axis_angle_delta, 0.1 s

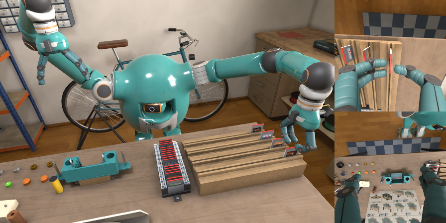R 311 -310 324, 0 0 -100, 0 100 0, 126, tips 0 -75 146, 12 74 147, -12 74 147. L 585 379 120, 0 -1 -100, 100 -1 0, 14, tips 0 16 129, 12 -15 130, -12 -15 130. Base. Camera 1010 -64 598, -83 11 -55, 17 98 -6

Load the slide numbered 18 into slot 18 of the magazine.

left position: 0.0 -0.1 -0.3; gripper: 1.2; thumb: 0.0 -0.2 0.0; index: 0.0 0.2 0.0; middle: 0.0 0.2 0.0
base: 0.0 0.0 0.0
